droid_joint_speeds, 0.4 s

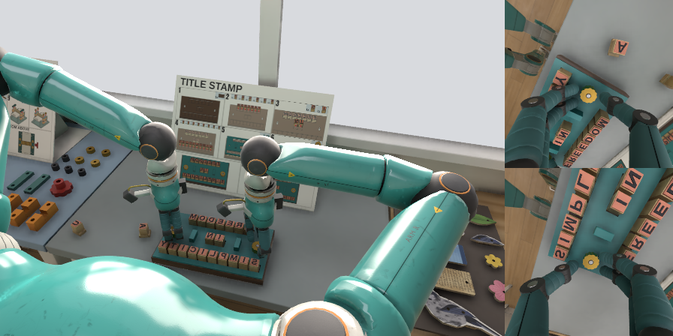R joints 111 59 -67 126 -84 93 -116, 392 -96 858, 0 -1 -100, 88 47 -1, 30, tips 0 -24 145, 12 23 146, -12 23 146. L joints 145 62 -109 128 -74 64 116, 390 103 856, 1 0 -100, 87 49 1, 30, tips 0 24 146, 12 -23 146, -12 -23 147. Torso joints 356. Base. Camera -77 -196 1451, 76 19 -63, 25 -97 1

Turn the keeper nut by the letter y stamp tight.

[-0.06, -0.01, 0.03, 0.01, -0.07, 0.02, -1.98, 0.80, 0.000, 0.002, -0.001, 0.000, -0.004, 0.003, 0.000, -0.007, 0.000, 0.14, -0.07, -0.20, 0.00, 0.05, -0.14, 1.97, 0.78, 0.000, 0.000, 0.000, 0.000, 0.003, 0.000, 0.000, 0.000, 0.000, 0.000, 0.000, 0.000, 0.000]
